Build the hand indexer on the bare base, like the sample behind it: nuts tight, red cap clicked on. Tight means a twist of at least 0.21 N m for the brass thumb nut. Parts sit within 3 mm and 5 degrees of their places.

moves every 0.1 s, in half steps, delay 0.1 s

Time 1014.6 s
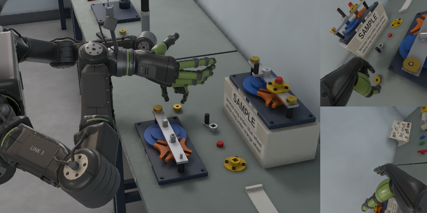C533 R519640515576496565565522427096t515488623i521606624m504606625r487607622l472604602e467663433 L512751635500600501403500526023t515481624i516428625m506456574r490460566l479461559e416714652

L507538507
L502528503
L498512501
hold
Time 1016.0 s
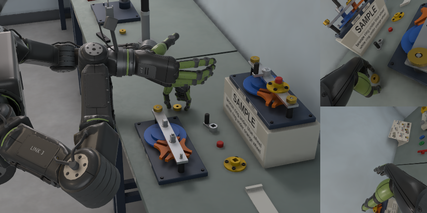C533 R519640515576496565565522427096t515488623i521606624m504606625r487607622l472604602e467663433 L514758636500600500403500525028t515483625i515423625m506457574r490460566l479461560e416716650

Lt500494500
Lt500495500i500504500
Lt500496500i500504500
Lt500496500i500504500
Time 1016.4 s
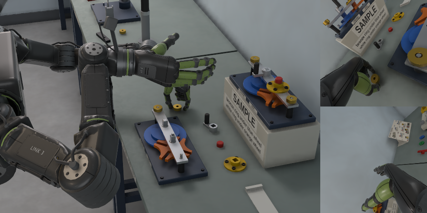C533 R519640515576496565565522427096t515488623i521606624m504606625r487607622l472604602e467663433 L514758636500600500403500525018t515476625i515429625m506457574r490460566l479461560e416716650

Lt500495500i500505500
Lt500495500
Lt500498500i500501500
L500498500t500494498i500505499m500500499r500500499l500500499
Lt501490497i501509498m500500497r500500497l501500497
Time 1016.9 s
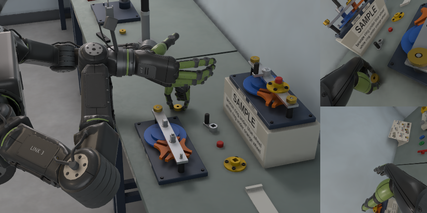C533 R519640515576496565565522427096t515488623i521606624m504606625r487607622l472604602e467663433 L514758636500600500403500525014t515473625i515431626m506457574r490460566l479461560e416716650

Lt501488497i502512497
Lm500500497r500500497
Li501512497m500500497r500500497l501500497
Lt501488497m500500497r500500497
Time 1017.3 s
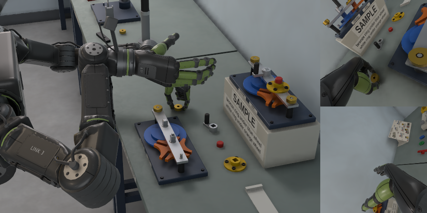C533 R519640515576496565565522427096t515488623i521606624m504606625r487607622l472604602e467663433 L514758636500600500403500525012t515472624i516432625m506456571r490460563l479461557e416716650

Lm500500497r500500497
Lm500500497r500500497l500500498
L497480495
L497450488m500500497r500499497l500500498
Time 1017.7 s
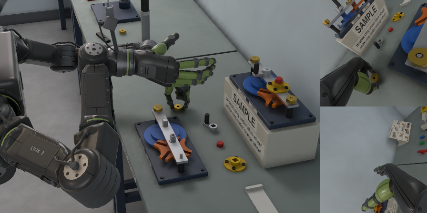C533 R519640515576496565565522427096t515488623i521606624m504606625r487607622l472604602e467663433 L514758636500600500403500525012t515472624i515433625m506456567r491460559l479461554e416715651

L498428475
L497418453
L498422436m500499498r499499499l500499499
L499430423500502500500
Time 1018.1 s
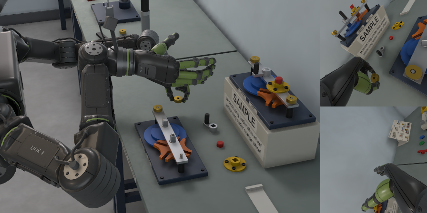C533 R519640515576496565565522427096t515488623i521606624m504606625r487607622l472604602e467663433 L514742628501600500403501525012t515472624i515433625m506456564r491459557l479461552e419711651

L497442415
L497452410r500498499l500499499
L498460405
L497466403
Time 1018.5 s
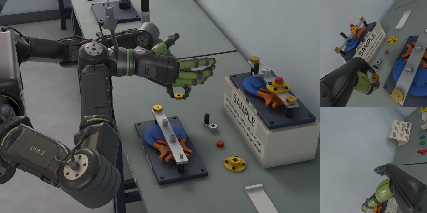C533 R519640515576496565565522427096t515488623i521606624m504606625r487607622l472604602e467663433 L514731609500600500403500526013t515472624i515433625m506455563r490458556l478459551e428710646

L498474402
L497482400
L496488399
L497492400
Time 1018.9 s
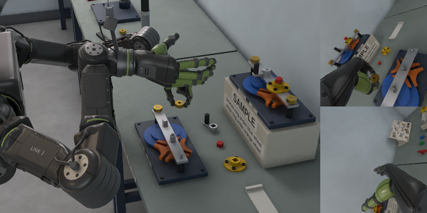C533 R519640515576496565565522427096t515488623i521606624m504606625r487607622l472604602e467663434 L513726587500600500403500526013t515472624i515433625m506455563r490457556l478459551e437710636

L497498400
L497506400
L498514402e532500440
L498522405
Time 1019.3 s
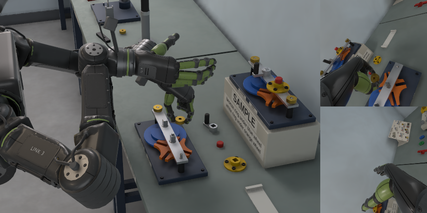C533 R519640515576496565564522427096t515488623i521606624m504606625r487607622l472604602e467663434 L513727564500600500403500526013t515472624i515433625m506455563r490457556l478459551e445711622

L497530422
L496538447
L495532472
L496514491
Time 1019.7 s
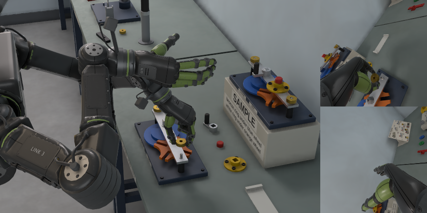C533 R519640514576496565565522427096t515488623i521606624m504606625r487607622l472604602e468663434 L513733550500600500403500526013t515472624i515433625m506455563r490457556l478459551e447713614

hold
L498498501
Lt500488497i502512497l500499500
L498500501
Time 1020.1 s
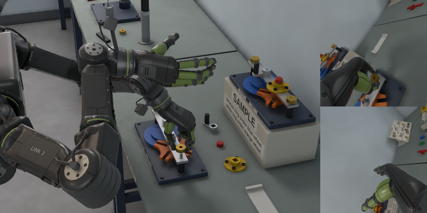C533 R519640515576496565565522427096t515488623i521606624m504606625r487607622l472604602e468663434 L513735548501600500403501526013t515472624i515433625m506455563r490457556l478459551e446714613

L499504503
L499506503
L499506503
L498508501
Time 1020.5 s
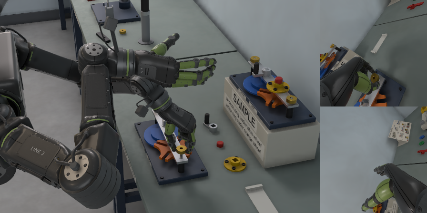C533 R519640515576496565565522427096t515488623i521606624m504606625r487607622l472604602e468663434 L513737548501600500404501526012t514472624i515433625m506455563r490457556l478458551e446714613

L498508501
L498508501
L498508501
L497508502
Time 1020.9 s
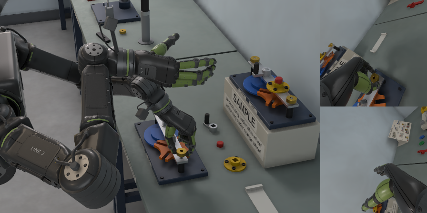C533 R519640515576496565565522427096t515488623i521606624m504606625r487607622l472604602e468663434 L513739548500600500404501526012t514472624i515433625m506455563r490457556l478458551e445716613

L497506502
L498504501
hold
hold
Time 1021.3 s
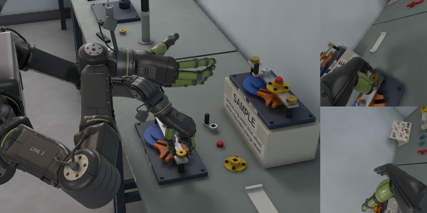C533 R519640515576496565565522427096t515488623i521606624m504606625r487607622l472604602e468663434 L513740548501600500404501526013t514472624i515433625m506455563r490457556l478458551e445716613

hold
Lt501494499i501506499m500500501r500500501l500500501
Lt500504500i500496500m500500502r500501502
Lt500504500i500495500m500500503r500501503l500501502
Li499496500m500500503l501501502
Lt501502500r500500502l501501502
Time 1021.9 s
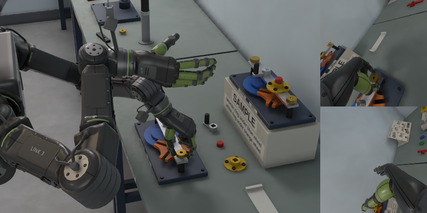C533 R519641515576496565565522427096t515488623i521606624m504606625r487607622l472604602e468663434 L514741548501600500404501526018t514476625i515429625m506455566r490458559l478459553e445716613

Lt502501500m500500502
Lt502499500i500501500r500500501l500500501
Lt501494499i500506499m500500502r500500501l500500501
Lt500488498i501512498
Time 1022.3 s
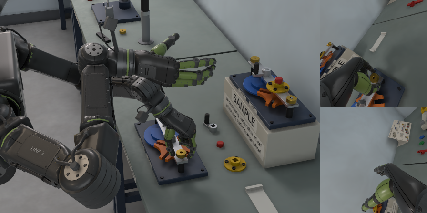C533 R519640515576496565565522427096t515488623i521606624m504606625r487607622l472604602e468663434 L513741548501600500404501526017t516475624i515430625m506456568r490458560l478459554e445716613

Lt500484497i502516497r500500501
Lt497486497l500500501
Li503514497m500500501
Lt496486497r500500501
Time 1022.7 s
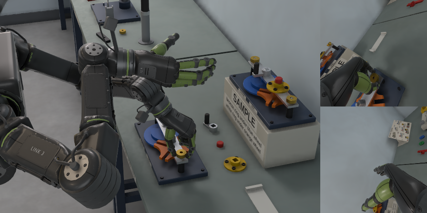C533 R519640515576496565565522427096t515488623i521606624m504606625r487607622l472604602e468663434 L513741548501600500404501526012t514472624i515433625m506456569r490458561l478459555e445716613

Lt496485497i505514496
Lt496484497i505515496
Lt496482497i505515496
Lt498481497i503515496
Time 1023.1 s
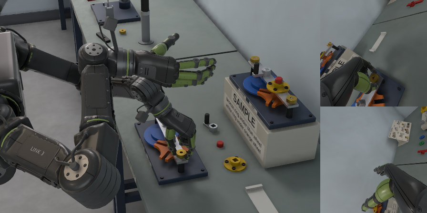C533 R519640515576496565565522427096t515488623i521606624m504606625r487607622l472604602e468663434 L513741548501600500404501526010t506471625i522436625m506456569r490458562l478459556e445716613

Lt500481497i501515496
Li500515496
Lt496496500i504502500
Lt495499500i505498500m500500501
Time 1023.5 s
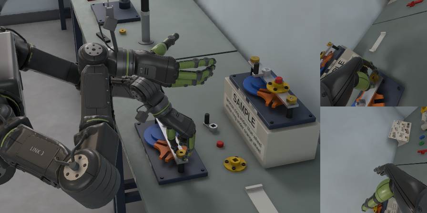C533 R519640515576496565565522427096t515488623i521606624m504606625r487607622l472604602e468663434 L513741548500600500403501526003t499467625i529441625m506456569r490458562l478459556e445716613

Lt496501500i504496500
Lt502503500i500494500
Lt510507500i492492500
Lt516509500i485492500
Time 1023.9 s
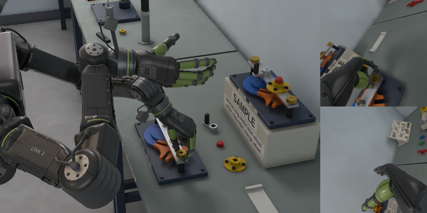C533 R519640515576496565565522427096t515488623i521606624m504606625r487607622l472604602e468663434 L514741548501600500403501526010t499470625i530434625m506456570r490458562l478459556e445716613

Lt517507500i485494500
Lt511500499i491501500
Lt505491498i497509499
Lt502485497i501515497
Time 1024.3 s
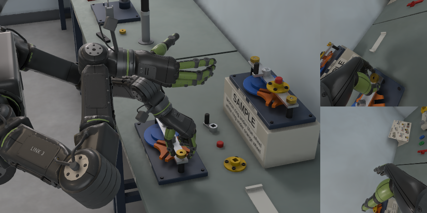C533 R519640515576496565565522427096t515488623i521606624m504606625r487607622l472604602e468663434 L513741548501600500404501526017t515475624i515430625m506456570r490458562l478459556e445716613

Lt498486497i502515497
Lt497486497
Li503514497
Lt497485497i504514496
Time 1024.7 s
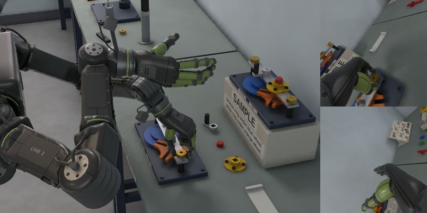C533 R519640514576496565565522427096t515488623i521606624m504606625r487607622l472604602e468663434 L513741548501600500404501526012t513472624i516433626m506456570r490458562l478459556e445716613

Lt497484497i505515496
Lt496483497i504515496
Lt497482497i503515496
Lt499481498i502516496
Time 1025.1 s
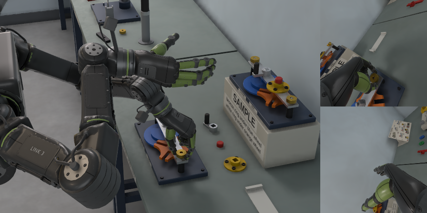C533 R519640515576496565565522427096t515488623i521606624m504606625r487607622l472604602e468663434 L513741548501600500404501526009t505470625i524436625m506456570r490458562l478459556e445716613

hold
Lt497495500i504502500
Lt496498499i504499500
Lt496500499i505497500
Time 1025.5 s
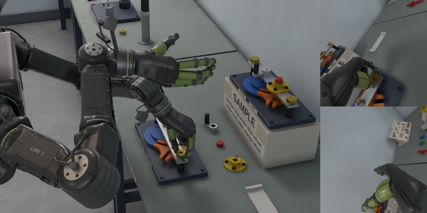C533 R519640515576496565565522427096t515488623i521606624m504606625r487607622l472604602e468663434 L513741548501600500403501526005t498467625i530439625m506456570r490458562l478459556e445716613

Lt499502500i502496500
Lt506507500i495493500
Lt514509500i487491500
Lt517507500i483493500
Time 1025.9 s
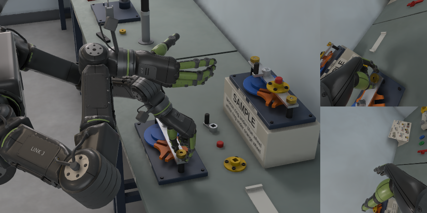C533 R519640515576496565565522427096t515488623i521606624m504606625r487607622l472604602e468663434 L514741548501600500404501526011t500470625i529434625m506456570r490458562l478459556e445716613

Lt513502499i488498499
Lt507495499i495506499
Lt503487498i501513498
Lt502485497i502515497
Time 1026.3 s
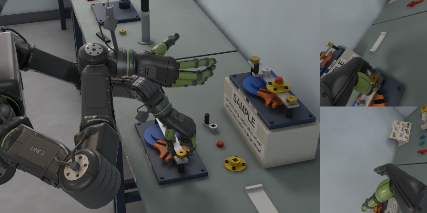C533 R519640515576496565565522427096t515488623i521606624m504606625r487607622l472604602e468663434 L513741548501600500404501526014t515473624i515432625m506456570r490458562l478459556e445716613

Lt498486497i502514497
Lt497486497
Lt496486496i503514496
Lt496485496i505514496
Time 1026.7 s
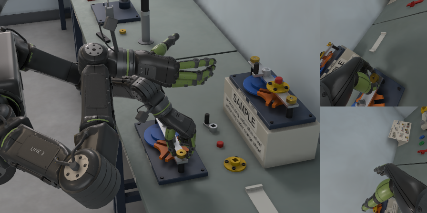C533 R519640514576496565565522427096t515488623i521606624m504606625r487607622l472604602e468663434 L513741548501600500404501526012t513472625i516433625m506456570r490458562l478459556e445716613

Lt496483497i505515496
Lt497482497i505515496
Lt498481497i503516496
Lt500481497
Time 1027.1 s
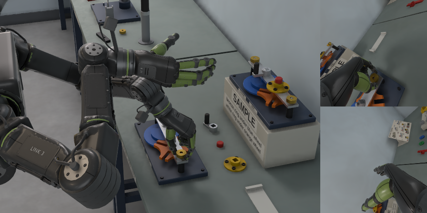C533 R519640515576496565565522427096t515488623i521606624m504606625r487607622l472604602e468663434 L513741548501600500403501526008t504469625i526437625m506456570r490458562l478459556e445716613

Li498515496
Lt496497500i503500500
Lt495500499i505498500
Lt497501500i504496500
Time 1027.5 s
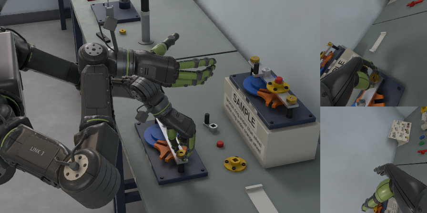C533 R519640515576496565565522427096t515488623i521606624m504606625r487607622l472604602e468663434 L513741548501600500403501526004t498467625i530440625m506456570r490458562l478459556e445716613

Lt503505500i498493500
Lt511508500i490491500
Lt517509500i484492500
Lt515505499i486496500
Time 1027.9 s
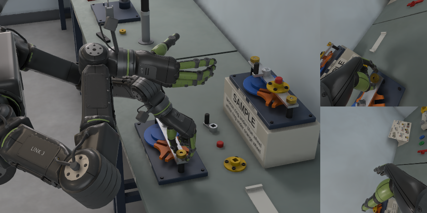C533 R519640515576496565565522427096t515488623i521606624m504606625r487607622l472604602e468663434 L514741548501600500404501526014t503472625i526431625m506456570r490458562l478459556e445716613

Lt510498499i492503500
Lt504490498i498511498
Lt501485497i501516497
Lt498486497i502514497
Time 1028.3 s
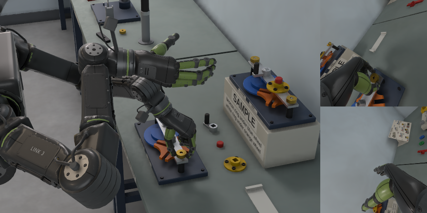C533 R519640515576496565565522427096t515488623i521606624m504606625r487607622l472604602e468663434 L513741548501600500404501526013t515472624i515433625m506456570r490458562l478459556e445716613

Lt497486497
Lt497486497i504514497
Lt496485497i504514496
Lt496484497i505515496
